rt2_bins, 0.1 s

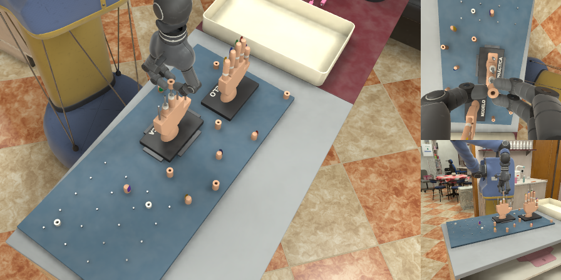R 669 -27 237, -2 -1 -100, -95 -31 2, 6, tips 0 -15 158, 15 13 160, -15 13 160. Camera 1225 -415 1101, -37 36 -85, 63 78 6

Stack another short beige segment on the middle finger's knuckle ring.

0 128 128 125 128 128 128 255 128 128 128 128 128 128 128 128 128
